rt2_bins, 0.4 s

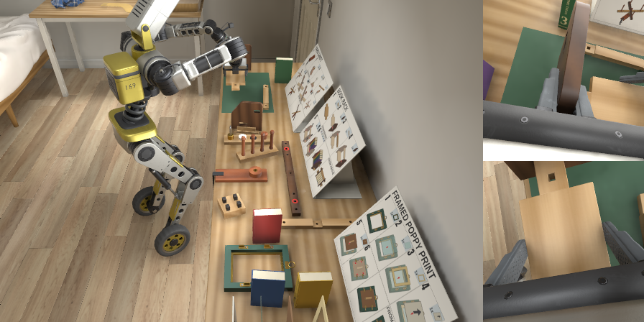R 519 33 123, 29 48 -83, 86 -51 0, 99. L 597 133 177, 61 -36 -71, -52 -86 0, 14. Base. Camera -423 -1538 1068, 40 65 -65, 85 -53 0

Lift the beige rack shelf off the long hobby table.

0 132 135 128 128 128 128 53 128 128 128 128 128 128 255 128 128 128
